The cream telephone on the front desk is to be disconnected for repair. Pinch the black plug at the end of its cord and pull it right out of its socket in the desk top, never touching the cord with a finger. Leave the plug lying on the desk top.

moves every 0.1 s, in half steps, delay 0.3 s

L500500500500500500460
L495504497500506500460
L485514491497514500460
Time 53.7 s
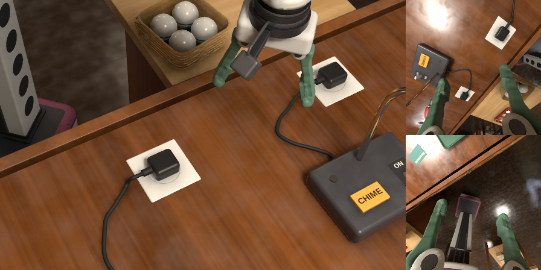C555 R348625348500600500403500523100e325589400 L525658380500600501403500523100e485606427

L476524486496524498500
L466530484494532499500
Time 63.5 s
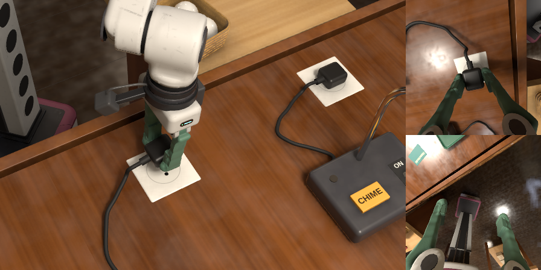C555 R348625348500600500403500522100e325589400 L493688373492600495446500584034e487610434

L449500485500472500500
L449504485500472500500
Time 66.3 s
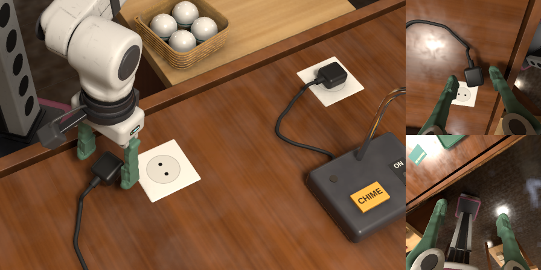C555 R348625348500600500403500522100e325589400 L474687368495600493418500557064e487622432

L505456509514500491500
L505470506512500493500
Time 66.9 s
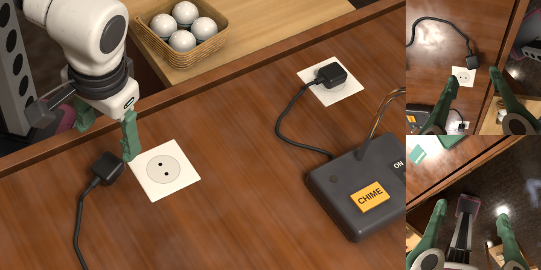C555 R348625348500600500403500522100e325589400 L475674370503600503418500557064e486612429

hold
hold
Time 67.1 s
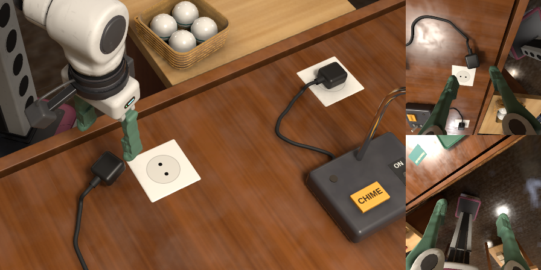C555 R348625348500600500403500522100e325589400 L476675370503600504418500557064e486612429

hold
hold
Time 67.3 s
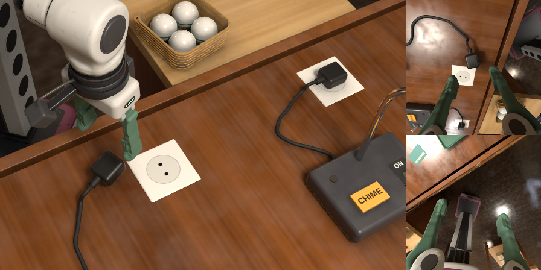C555 R348625348500600500403500522100e325589400 L476675370503600504418500557064e486612429

hold
hold
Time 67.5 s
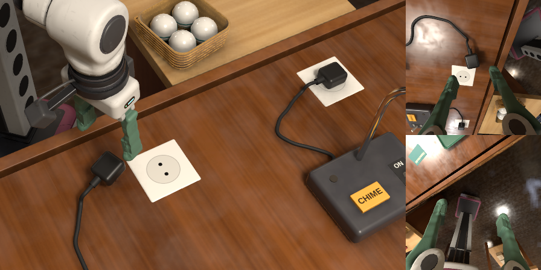C555 R348625348500600500403500522100e325589400 L476675370503600504418500557064e486612429

hold
hold
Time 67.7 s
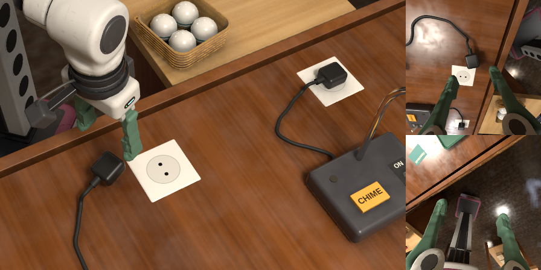C555 R348625348500600500403500522100e325589400 L476675370503600504418500557064e486612429

done
